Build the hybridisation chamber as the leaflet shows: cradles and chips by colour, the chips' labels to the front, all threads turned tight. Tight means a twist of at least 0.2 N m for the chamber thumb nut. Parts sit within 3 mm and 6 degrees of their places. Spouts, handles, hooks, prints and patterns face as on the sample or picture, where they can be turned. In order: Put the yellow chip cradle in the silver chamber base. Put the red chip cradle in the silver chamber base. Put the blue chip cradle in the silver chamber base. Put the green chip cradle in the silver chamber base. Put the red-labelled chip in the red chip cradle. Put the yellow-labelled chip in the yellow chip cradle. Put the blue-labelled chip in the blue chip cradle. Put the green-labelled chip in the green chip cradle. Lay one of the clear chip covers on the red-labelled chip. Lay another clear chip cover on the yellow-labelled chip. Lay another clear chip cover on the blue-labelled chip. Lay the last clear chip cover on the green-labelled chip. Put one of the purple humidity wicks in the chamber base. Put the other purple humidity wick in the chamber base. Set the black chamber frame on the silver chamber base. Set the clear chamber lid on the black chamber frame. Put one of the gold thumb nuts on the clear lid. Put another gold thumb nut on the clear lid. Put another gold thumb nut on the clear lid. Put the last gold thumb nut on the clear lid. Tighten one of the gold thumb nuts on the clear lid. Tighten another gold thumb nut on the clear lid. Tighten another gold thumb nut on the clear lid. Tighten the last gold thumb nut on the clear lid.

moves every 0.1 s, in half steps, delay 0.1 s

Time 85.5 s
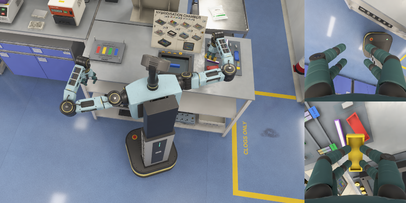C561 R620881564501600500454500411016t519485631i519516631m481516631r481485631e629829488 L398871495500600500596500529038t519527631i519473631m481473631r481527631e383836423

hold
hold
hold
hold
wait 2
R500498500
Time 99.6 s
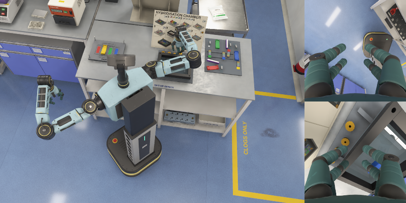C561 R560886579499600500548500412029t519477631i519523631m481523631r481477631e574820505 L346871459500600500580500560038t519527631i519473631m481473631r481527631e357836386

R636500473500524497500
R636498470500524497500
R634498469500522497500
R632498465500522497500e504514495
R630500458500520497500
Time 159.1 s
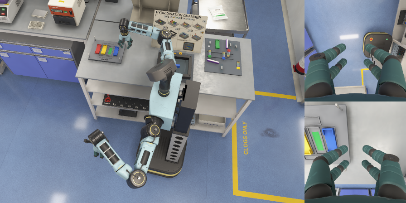C561 R458882587499600501599501486029t519478631i519523631m481522631r481477631e530840570 L432871370500600500524500597038t519527631i519473631m481473631r481527631e486836320

R557512485
R530512493
hold
hold
hold
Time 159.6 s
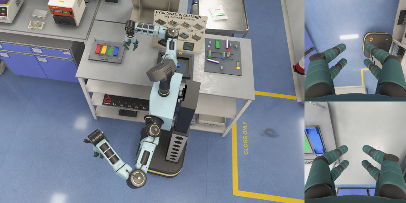C561 R467883585499600500599501486029t519478631i519523631m481522631r481477631e542835569 L432871370500600500524500597038t519527631i519473631m481473631r481527631e486836320

R502500497
hold
B498500495
B492499481
B485498463
R509498502500500500500 B480497450
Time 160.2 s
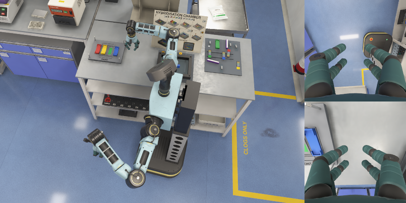C561 R471884586500600500599500483029t519478631i519523631m481522631r481477631e547835569 L431871373500600500526500597038t519527631i519473631m481473631r481527631e485836321

R509498502 B478497445
B479497448
B484498460
B492499479
B496499489
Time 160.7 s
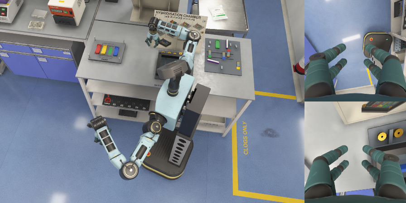C561 R511884594500600500594500465029t519478631i519523631m481522631r481477631e581836563 L432871392500600500543500590038t519527631i519473631m481473631r481527631e474836331

B493496480
B487493462
B482491449
B479490445
B481491449
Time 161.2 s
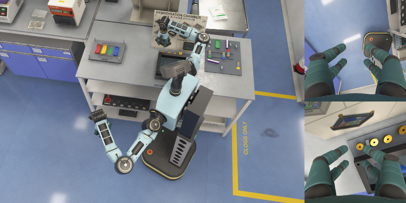C561 R534884597501600500589500455029t519478631i519523631m481522631r481477631e601835558 L433871405500600500553500585038t519527631i519473631m481473631r481527631e469836340

B486493462
B493497480
hold
hold
hold
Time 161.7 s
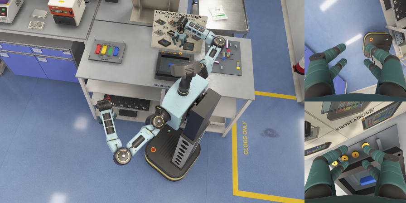C561 R561884597500600500583500445029t519478631i519523631m481522631r481477631e622836551 L438871418500600500563500578038t519527631i519473631m481473631r481527631e465836350

hold
hold
hold
hold
hold
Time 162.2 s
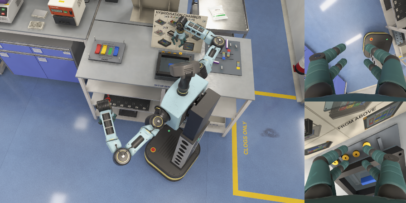C561 R560884597500600500583500445029t519478631i519523631m481522631r481477631e621836551 L437871418500600500563500578038t519527631i519473631m481473631r481527631e465836350

hold
hold
R516500495
R533500493
R562500487500498500500
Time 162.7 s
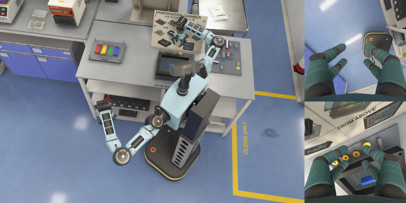C561 R560884597500600500583500445029t519478631i519523631m481522631r481477631e622835551 L437871418500600500563500578038t519527631i519473631m481473631r481527631e465836350

R587500485500494500500
R609500482500490500500
R623500480500486500500
R629500482500482500500
R631500484500480500500e553464424
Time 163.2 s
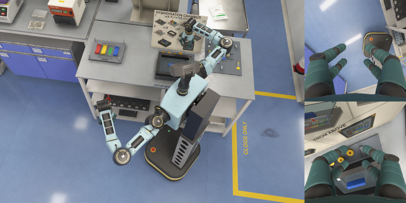C561 R579884594500600500586500449029t519478631i519523631m481522631r481477631e634827540 L437871418500600500563500578038t519527631i519473631m481473631r481527631e465836350

R631500489498478499500
R633502493498478499500
R633502501498476499500
R632502508500476500500
R629502518500476500500
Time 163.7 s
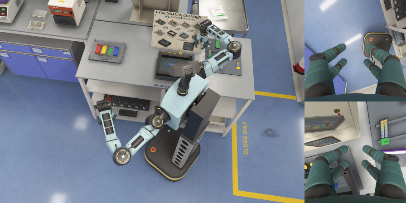C561 R610885593500600500594500466029t519478631i519523631m481522631r481477631e644820524 L437871418500600500563500578038t519527631i519473631m481473631r481527631e465836350

R627502531501476498500
R617502551501476498500
R605504570501478498500
R595508587501478498500
R584514594501480498500
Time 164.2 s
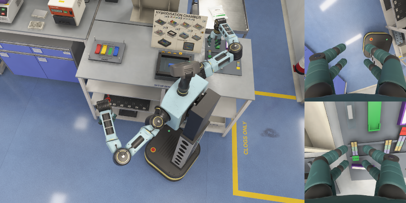C561 R633885601499600500598501481029t519478631i519523631m481522631r481477631e643821526 L437871418500600500563500578038t519527631i519473631m481473631r481527631e465836350

R570528586501484498500
R554544568502488497500
R533550543
R514544521502496497500
R505528506
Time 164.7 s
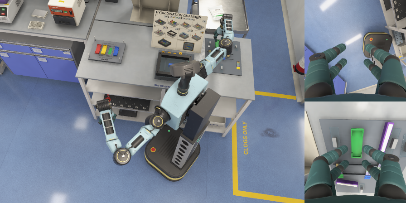C561 R647892617499600500600501492029t519478631i519523631m481522631r481477631e632831543 L437871418500600500563500578038t519527631i519473631m481473631r481527631e465836350

hold
hold
hold
hold
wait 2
R497498498
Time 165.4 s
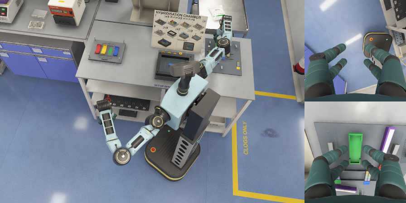C561 R648896619500600500600500492029t519478631i519523631m481522631r481477631e630832544 L437871418500600500563500578038t519527631i519473631m481473631r481527631e465836350

hold
hold
R500498497
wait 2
R501508496500502500500
R502518494
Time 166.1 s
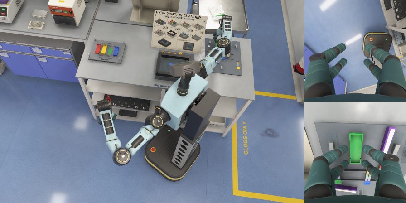C561 R648896618500600500600500492029t519478631i519523631m481522631r481477631e631832544 L437871418500600500563500578038t519527631i519473631m481473631r481527631e465836350

R502530491500504500500
R502536491500506500500
R502534494
R501528496
R501518498
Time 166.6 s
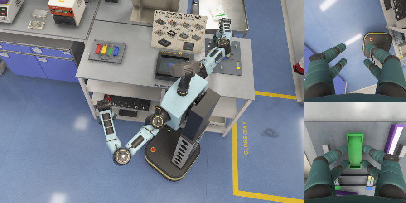C561 R648902617500600500599500489029t519478631i519523631m481522631r481477631e631833544 L437871418500600500563500578038t519527631i519473631m481473631r481527631e465836350

hold
hold
Rt500505500i500495500m500495500r500505500
hold
Rt500505500i500495500m500495500r500505500
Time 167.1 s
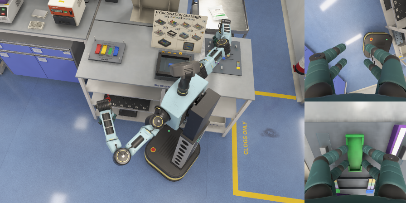C561 R648904617500600500599500489023t519481631i519520631m481520631r481480631e630833545 L437871418500600500563500578038t519527631i519473631m481473631r481527631e465836350

Rt500505500i500495500m500494500r500505500
Rt500505500i500495500m500494500r500505500
Rt500505500i500495500m500494500r500505500
Rt500501500i500499500m500499500r500501500
Rt500504498i500494498m500494497r500506498
Rt500506497i500491496m500490496r500509496
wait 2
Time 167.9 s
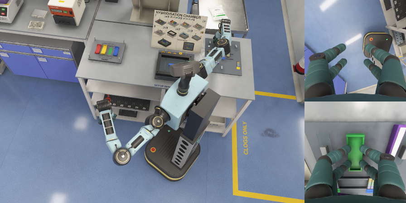C561 R648904617500600500599500489016t519484631i519516631m481516631r481484631e630833545 L437871418500600500563500578038t519527631i519473631m481473631r481527631e465836350

hold
R500490497
R500478497
R501458498
R500438497
R485414493e517482481
R468402489e522478474
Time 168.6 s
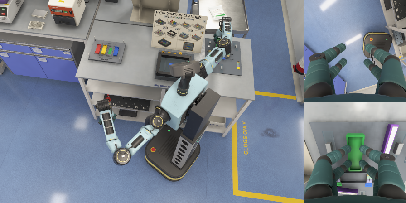C561 R648897617500600500599500489016t519484631i519516631m481516631r481484631e631832544 L437871418500600500563500578038t519527631i519473631m481473631r481527631e465836350

R436416479e529474465
R404440467e530472460
R382464460e527478465
R370480456
R367488457
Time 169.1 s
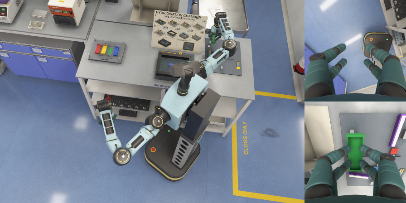C561 R631883613501600501599499489016t519485631i519516631m481516631r481484631e637826537 L437871418500600500563500578038t519527631i519473631m481473631r481527631e465836350

R367492457
R373496459
R386500461
R415508470
R443514479
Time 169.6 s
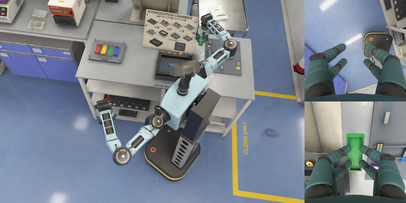C561 R604882604501600501599499489016t519485631i519516631m481516631r481484631e638824535 L437871418500600500563500578038t519527631i519473631m481473631r481527631e465836350

R471512488
hold
hold
hold
hold
hold
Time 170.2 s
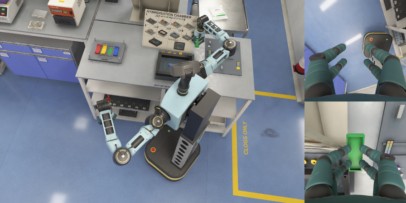C561 R599884602500600500599500489016t519485631i519516631m481516632r481484631e637825536 L437871418500600500563500578038t519527631i519473631m481473631r481527631e465836350

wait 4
R501500498
B501501500
B503502500
R501498498 B504503500
B505503500
B506504500
B507504500
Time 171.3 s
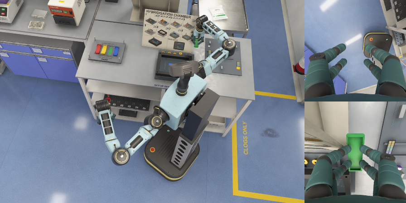C561 R598884603500600500599500489016t519485631i519516631m481516632r481484631e635825536 L435871418500600500563500578038t519527631i519473631m481473631r481527631e463836350

B508505500
B508505500
B508506500
B509506500
B509505500
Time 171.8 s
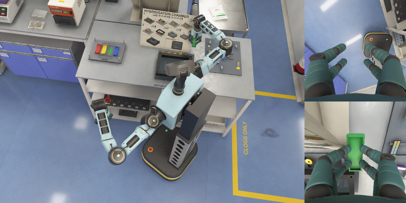C561 R592884603500600500599500489016t519485631i519517631m481516632r481484631e629825537 L430871419500600500563500578038t519527631i519473631m481473631r481527631e457836351

B508505500
B507505500
B506504500
B505503500
B505503500
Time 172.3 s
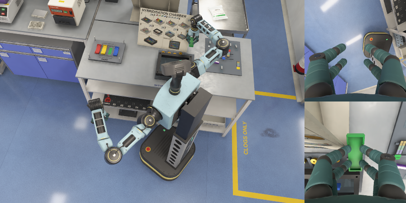C561 R587884604500600500599500489016t519485631i519517631m481516632r481484631e625825537 L425871419500600500563500578038t519527631i519473631m481473631r481527631e453836351

B504503500
hold
B501501500
B508505500
B519512500
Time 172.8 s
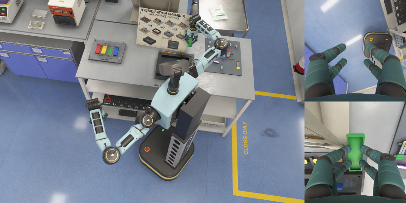C561 R585884604500600500599500489016t519485631i519517631m481516632r481484631e623825537 L423871419500600500563500578038t519527631i519473631m481473631r481527631e451836351

B531520500
B540526500
B547531500
B549532500
B547530499
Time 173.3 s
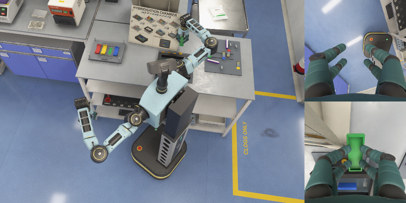C561 R564884606500600500599500489016t519485631i519517631m481516632r481484631e602825540 L402871421500600500563500578038t519527631i519473631m481473631r481527631e430836353

B541527499
B532521500
B521514500
B510506500
hold
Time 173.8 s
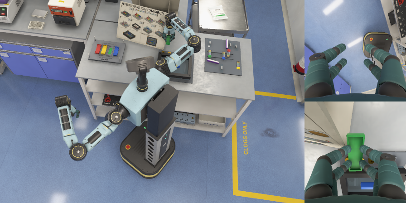C561 R540883608501600500599500489016t519485631i519517631m481516632r481484631e579825542 L377872424500600500563500578038t519527631i519473631m481473631r481527631e406836356

hold
hold
hold
hold
hold
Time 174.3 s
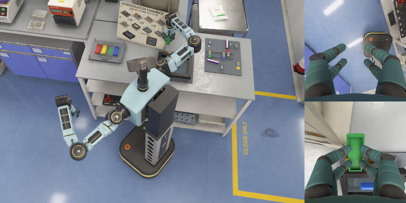C561 R541884609500600500599500489016t519485631i519517631m481516632r481484631e578825542 L378871425500600500563500578038t519527631i519473631m481473631r481527631e405836356

hold
hold
R492500497
R478500496
R459500491
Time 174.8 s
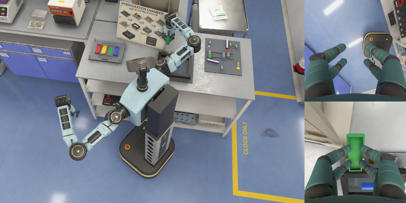C561 R540884609500600500599500489016t519485631i519517631m481516632r481484631e578825542 L378871424500600500563500578038t519527631i519473631m481473631r481527631e405836356

R440500490
R415500486
R393500482
R377500480
R370502479
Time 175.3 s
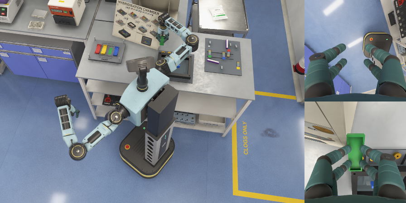C561 R526884607500600500599500489016t519485631i519517631m481516632r481484631e574827547 L378871424500600500563500578038t519527631i519473631m481473631r481527631e405836356

R369502478
R369502478
R369502478
R369500478
R369500478
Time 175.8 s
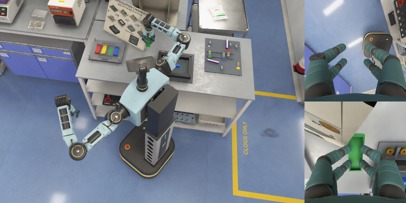C561 R498885602501600500599499489016t519485631i519517631m481516632r481484631e560837559 L378871424500600500563500578038t519527631i519473631m481473631r481527631e405836356

R369502478
R369502478e387528532
R369502478
R369500478
R369500478
